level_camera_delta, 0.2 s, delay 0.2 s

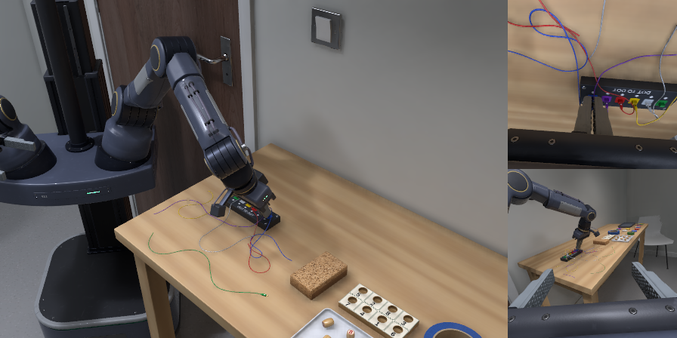R -559 652 1034, 97 7 -22, -22 1 -98, 110. L -1 797 1011, 34 88 33, -70 0 72, 3. Camera 840, -2 56 83, 100 3 0

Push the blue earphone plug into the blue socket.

R500499500500500500500 L500483501499500501497
